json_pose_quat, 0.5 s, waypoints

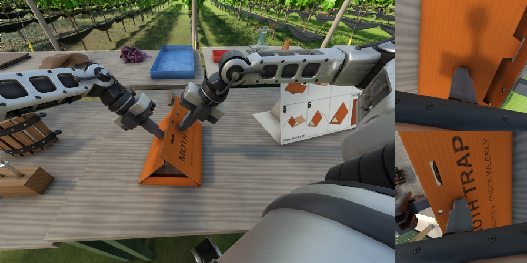R 405 -187 110, 33 47 -82, -47 -67 -57, 0. L 449 -123 78, -33 -47 -82, -47 -68 57, 0. Base. Head -33 44. Camera 109 -45 400, 61 -39 -69, -54 -84 0
{"right": {"position": [0.405, -0.187, 0.110], "rotation": [0.287, -0.910, 0.286, -0.089], "gripper": 0.000}, "left": {"position": [0.449, -0.123, 0.078], "rotation": [0.284, 0.911, -0.284, -0.091], "gripper": 0.000}, "base": [0.000, 0.000, 0.000], "head": [-0.576, 0.762]}

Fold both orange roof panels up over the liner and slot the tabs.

{"right": {"position": [0.411, -0.179, 0.102], "rotation": [0.286, -0.910, 0.286, -0.088]}, "left": {"position": [0.449, -0.123, 0.077]}, "base": [-0.001, 0.000, 0.000], "head": [-0.575, 0.762]}
